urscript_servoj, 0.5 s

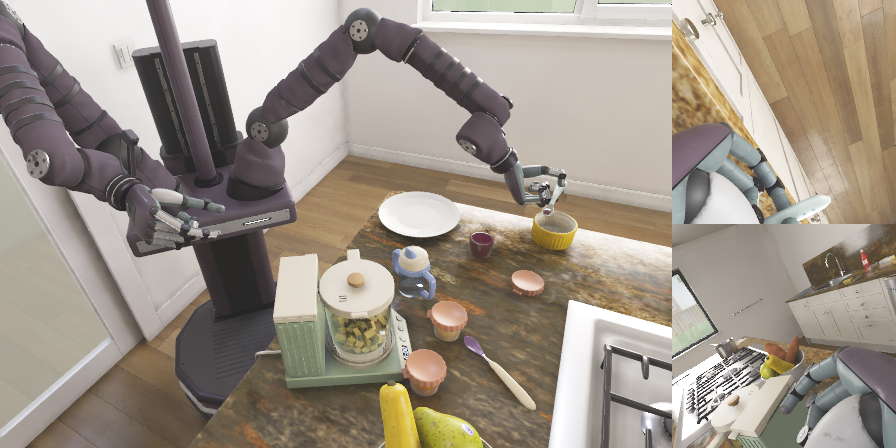R joints -21 9 -12 123 111 27 -72, 531 40 225, 14 90 -41, 99 -11 9, 47, tips 15 -2 140, 15 85 141, 7 35 80, -9 32 70, -22 32 63. L joints 58 26 6 83 122 -12 50, 500 813 82, 53 84 -9, 0 10 99, 0, tips 18 -32 121, 18 -49 124, 7 -37 65, -10 -37 57, -23 -35 52. Torso joints 524. Camera 1159 102 627, -79 19 -59, 28 96 -7
servoj([-0.3596, 0.1504, -0.2167, 2.1480, 1.9409, 0.4724, -1.2618]) # right
rq_move(150) # right
set_thumb([0.015, -0.002, 0.140]) # right
set_index([0.015, 0.085, 0.141]) # right
set_middle([0.007, 0.035, 0.080]) # right
set_ring([-0.009, 0.032, 0.070]) # right
set_little([-0.022, 0.032, 0.063]) # right
servoj([1.0204, 0.4511, 0.1085, 1.4403, 2.1374, -0.2016, 0.8724]) # left
rq_move(255) # left
set_thumb([0.018, -0.032, 0.121]) # left
set_index([0.018, -0.049, 0.124]) # left
set_middle([0.007, -0.037, 0.065]) # left
set_ring([-0.010, -0.037, 0.057]) # left
set_little([-0.023, -0.035, 0.052]) # left
set_torso([0.524])

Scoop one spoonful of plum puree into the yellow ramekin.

servoj([-0.3586, 0.1510, -0.2173, 2.1474, 1.9391, 0.4737, -1.2603]) # right
set_index([0.015, 0.086, 0.141]) # right
set_ring([-0.009, 0.032, 0.071]) # right
set_little([-0.022, 0.032, 0.062]) # right
servoj([0.9404, 0.5082, 0.0135, 1.3460, 2.0571, -0.2357, 0.9160]) # left
set_thumb([0.019, -0.037, 0.119]) # left
set_index([0.019, -0.043, 0.121]) # left
set_ring([-0.010, -0.036, 0.058]) # left
